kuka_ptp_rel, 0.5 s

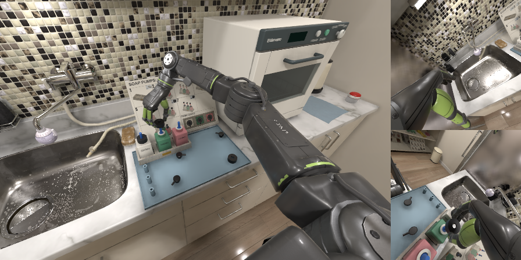R joints 91 21 -82 40 121 -91 -80, 591 -140 1028, 0 0 -100, -20 98 0, 33, tips 14 23 124, 24 70 125, 6 71 125, -10 43 56, -22 42 51. L joints 11 107 31 102 106 -91 20, 363 421 1269, 0 0 -100, -100 0 0, 96, tips 15 12 123, 21 -106 124, 4 -106 125, -13 -107 122, -28 -104 102. Torso joints 428. Base. Head -28 41. Camera 97 -38 1405, 66 -35 -66, -47 -88 0

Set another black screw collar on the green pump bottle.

R: PTP_REL {A1 -3.43, A2 1.23, A3 0.63, A4 1.93, A5 -1.11, A6 2.63, A7 -1.32}
R: GRIP(17.7)
